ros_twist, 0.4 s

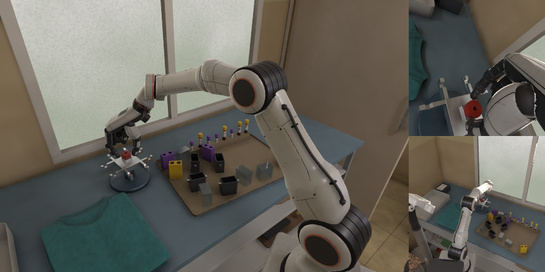R 781 -96 135, 1 -3 -100, 87 49 0, 21, tips 15 37 177, 29 96 178, 9 63 98, -14 58 88, -31 58 80. Base. Camera 121 467 709, 42 -74 -52, -87 -50 1

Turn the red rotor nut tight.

twist: {linear: {x: 0.000, y: 0.000, z: 0.000}, angular: {x: 0.00, y: 0.00, z: 0.00}}
gripper: {position: 0.000}
thumb: {thumb_x: -0.005, thumb_y: 0.033, thumb_z: -0.002}
index: {index_x: 0.010, index_y: -0.037, index_z: -0.004}
middle: {middle_x: 0.000, middle_y: 0.000, middle_z: 0.000}
ring: {ring_x: 0.000, ring_y: 0.000, ring_z: 0.000}
little: {little_x: 0.000, little_y: 0.000, little_z: 0.000}
cmd_vel: {linear: {x: 0.000, y: 0.000}, angular: {z: 0.000}}
